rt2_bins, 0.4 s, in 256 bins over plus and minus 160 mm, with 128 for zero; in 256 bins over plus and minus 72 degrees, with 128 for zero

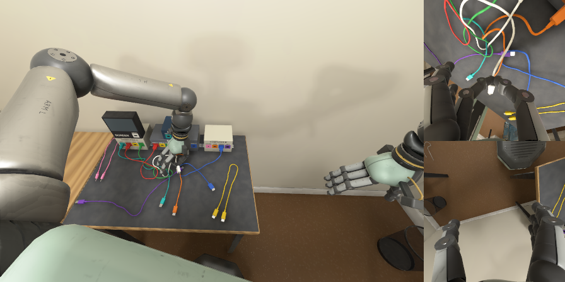R 424 -330 276, 0 0 -100, 0 100 0, 126, tips 0 -75 145, 23 74 147, 0 74 147, -23 74 147. L 477 267 111, -22 15 -96, 68 -69 -26, 0, tips 0 7 146, 23 -77 145, 0 -5 148, -23 -78 145. Base. Camera 131 20 701, 64 17 -75, 25 -97 0

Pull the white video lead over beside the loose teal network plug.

0 128 128 128 128 128 128 0 128 128 128 128 128 128 128 128 128 128 128 128 80 155 119 142 141 85 255 128 128 128 128 128 128 128 128 128 128 128 128 128 128 128
